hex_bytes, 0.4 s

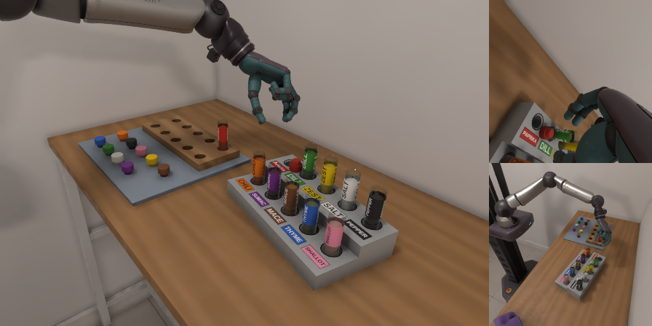R 70 274 708, 17 85 -50, 93 3 37, 44, tips 15 17 125, 23 77 126, 6 76 126, -10 40 66, -21 39 59. Base. Camera 435, 1 48 88, 100 -2 0

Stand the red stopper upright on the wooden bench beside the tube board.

65B91694385F64C8DC8B3800800800800800800800800800800800800800800800800800800
